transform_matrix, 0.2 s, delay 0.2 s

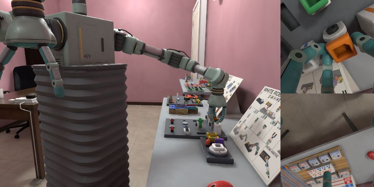R 329 -380 349, 0 0 -100, 49 87 0, 142, tips 0 -82 147, 71 41 147, -71 41 147. L 537 427 71, -1 3 -100, -42 91 3, 27, tips 0 49 147, 7 -3 147, -7 -3 147. Base. Camera 763 -602 413, -56 81 -18, 82 57 -2
right matrix: -0.871 0.490 -0.003 0.329 0.490 0.871 0.001 -0.380 0.003 0.000 -1.000 0.349; gripper: 0.142; thumb: 0.000 -0.082 0.147; index: 0.071 0.041 0.147; middle: -0.071 0.041 0.147
left matrix: -0.906 -0.423 -0.015 0.537 -0.423 0.906 0.031 0.427 0.000 0.034 -0.999 0.071; gripper: 0.027; thumb: 0.000 0.049 0.147; index: 0.007 -0.003 0.147; middle: -0.007 -0.003 0.147
base: 0.000 0.000 0.000

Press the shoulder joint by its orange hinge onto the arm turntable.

right matrix: -0.871 0.491 -0.003 0.329 0.491 0.871 0.002 -0.380 0.004 0.001 -1.000 0.349
left matrix: -0.906 -0.423 -0.003 0.536 -0.423 0.906 -0.001 0.430 0.003 0.001 -1.000 0.072; gripper: 0.008; thumb: 0.000 0.040 0.146; index: -0.004 0.002 0.140; middle: 0.004 0.002 0.141
